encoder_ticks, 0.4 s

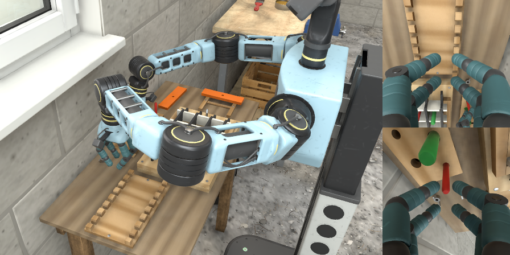R joints 83 3 -90 56 -91 70 73, 576 66 55, 11 27 -96, -93 36 0, 15, tips 19 -16 131, 19 16 131, -19 15 130, -19 -16 131. L joints 114 59 -112 100 -78 86 38, 483 290 139, 0 -1 -100, 100 0 0, 13, tips 19 15 131, 19 -15 131, -19 -15 131, -19 14 131. Torso joints 668. Base. Camera 38 969 836, 27 -76 -59, -93 -36 4
2997,2079,1029,2681,1013,2841,2883,15,19,-16,131,19,16,131,-19,15,130,-19,-16,131,3341,2718,770,3188,1156,3026,2484,13,19,15,131,19,-15,131,-19,-15,131,-19,14,131,668,0,0,2048

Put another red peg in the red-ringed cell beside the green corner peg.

2998,2079,1029,2682,1013,2842,2883,4,19,-10,131,19,8,131,-19,10,130,-19,-11,131,3341,2718,770,3188,1156,3026,2484,13,19,15,131,19,-15,131,-19,-16,131,-19,15,131,668,0,0,2048
